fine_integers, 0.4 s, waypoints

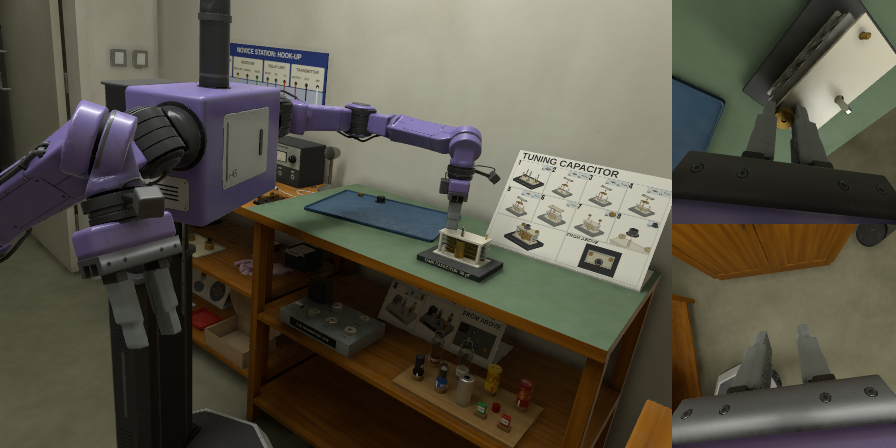R 303 -551 200, 39 -14 -91, -33 -95 1, 31. L 549 364 98, 0 0 -100, 13 -99 0, 21. Base. Camera 622 -971 511, -27 91 -32, 95 31 9
30282,-55123,20023,29529,-4922,6469,3060,54910,36372,9841,31330,2111,18,2056,0,0,0

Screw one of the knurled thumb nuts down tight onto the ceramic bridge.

30274,-55134,20024,29529,-4923,6470,3060,54916,36360,9927,28947,-12238,36,0,7,1,-2
